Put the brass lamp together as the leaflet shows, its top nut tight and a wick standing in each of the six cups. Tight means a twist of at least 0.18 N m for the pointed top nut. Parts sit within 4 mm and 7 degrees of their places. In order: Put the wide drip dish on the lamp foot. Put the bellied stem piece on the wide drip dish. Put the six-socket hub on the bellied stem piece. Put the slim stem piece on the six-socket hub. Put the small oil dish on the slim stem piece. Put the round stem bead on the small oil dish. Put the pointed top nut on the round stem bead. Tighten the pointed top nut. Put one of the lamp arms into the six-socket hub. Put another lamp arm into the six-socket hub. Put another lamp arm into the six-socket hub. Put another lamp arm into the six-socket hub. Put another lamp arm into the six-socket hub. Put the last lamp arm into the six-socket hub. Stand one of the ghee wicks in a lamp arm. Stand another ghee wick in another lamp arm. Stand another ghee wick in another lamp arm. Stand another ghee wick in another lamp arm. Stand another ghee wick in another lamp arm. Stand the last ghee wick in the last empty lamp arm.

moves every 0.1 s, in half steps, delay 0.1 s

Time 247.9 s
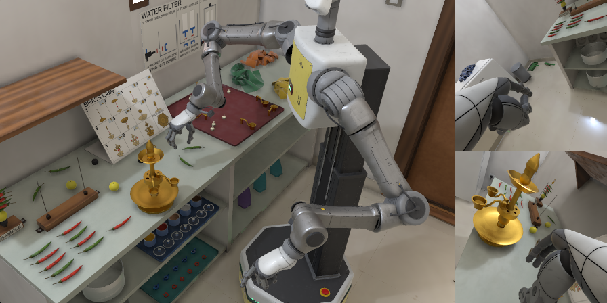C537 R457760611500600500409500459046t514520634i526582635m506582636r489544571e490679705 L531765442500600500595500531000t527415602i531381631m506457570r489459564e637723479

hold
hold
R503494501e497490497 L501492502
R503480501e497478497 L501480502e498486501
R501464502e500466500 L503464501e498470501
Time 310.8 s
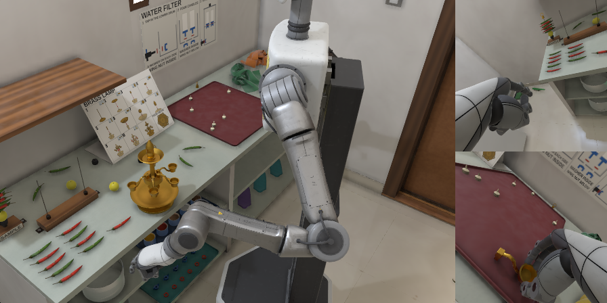C537 R569790742500600500412500547029t515529634i526574635m506574635r489546562e624700661 L452747434500600500600500496000t527415602i531381631m506457570r489459564e564706432

R498462496t502530489i498485495m500487495r500501499
R486444484500494500500t502528490i498485496
R466436465500488500500t502527491m500488496
R445444442498482501500t501527491i498486496
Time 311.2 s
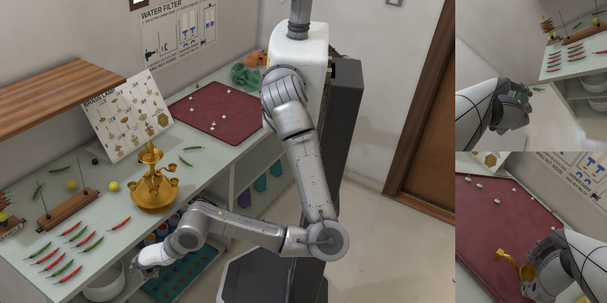C537 R567781740500600500410500545029t515529634i526575635m506574635r489547561e627697660 L452747434500600500600500496000t527415602i531381631m506457570r489459564e564706432

R425460424498478501500t501526491m500489496
R417472415498474501500t501525491r500500499e503504488
R414474414498474501500t501524492i497487496e497508493
R416474413496474500500t501525492e493510499
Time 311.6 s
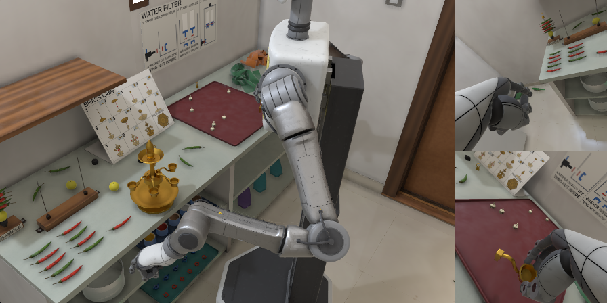C537 R551772723500600500404500528029t515529634i527574635m506574635r489547560e631695657 L452747434500600500600500496000t527415602i531381631m506457570r489459564e564706432

R416476413496472500500t501527491i497486496
R414476414496472502500t501529490i498484496m501488496
R413476412496474502500t501530489m501487495
R414478414498474501500t501530489
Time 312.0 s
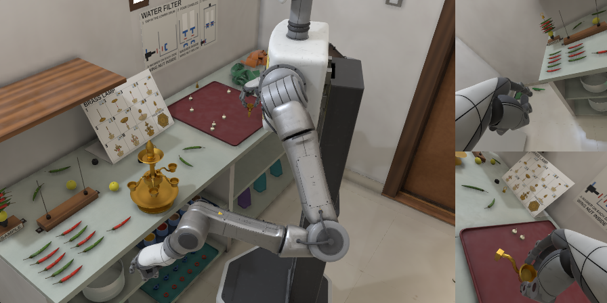C537 R532767704501600498400501508029t515529634i526575635m506574635r489547560e629697658 L452747434500600500600500496000t527415602i531381631m506457570r489459564e564706432

R414478414498472501500t501530489
R414478414496472500500t501529490m499488496e454528524
R414478414496474500500t501528490i497485496
R414480414497474499500t501527491
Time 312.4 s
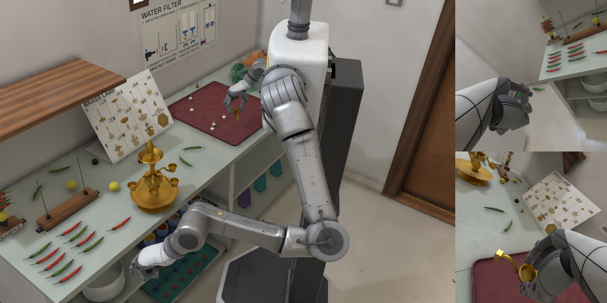C537 R511762682502600497401502486029t515529634i526574635m506573635r489547560e617705663 L452747434500600500600500496000t527415602i531381631m506457570r489459564e564706432

R416480413498472501500t501526491i497486496m500489496
R416480413498472501500t500526491i498486496
R416480413497474499500t500526491e411538521
R416482413497474499500t500527491i498485496e402540517
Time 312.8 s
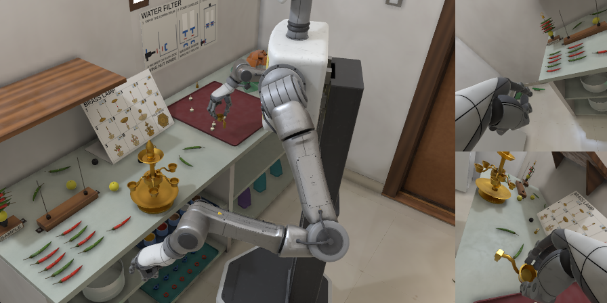C537 R495758665503600498405502468029t515529634i526575635m506573635r489547560e605710668 L452747434500600500600500496000t527415602i531381631m506457570r489459564e564706432

R413482412496472500500t500527491e397536515
R413482412496472500500t500527491
R416484413498474501500t500527491
R416484413498474501500t500526491
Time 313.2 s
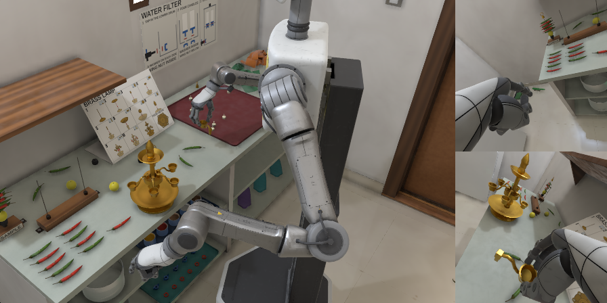C537 R473755643505600497415503447029t515529634i526575635m506573635r489547560e576719671 L452747434500600500600500496000t527415602i531381631m506457570r489459564e564706432

R416484413497474499500t500526491
R416486413497474499500t500526491m501489497e377516482
R415486411498472501500t500527491e377512473
R417486411498472501500t500527491e378502470
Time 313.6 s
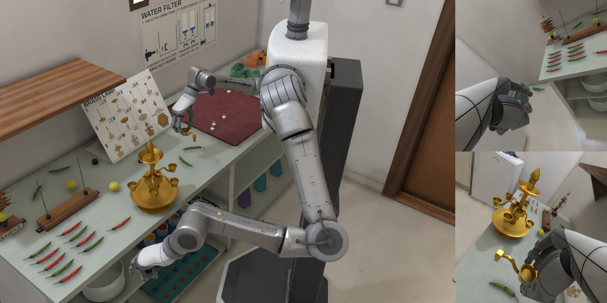C537 R457753626507600498426503432029t515529634i526575635m507574635r489547560e555722669 L452747434500600500600500496000t527415602i531381631m506457570r489459564e564706432

R418486412498474501500t500526491e380494465
R419488414497474499500t499525491i498486496m500489496e382488460
R416490413498474501500t499525492m500490496
R416490413498474501500t499525492
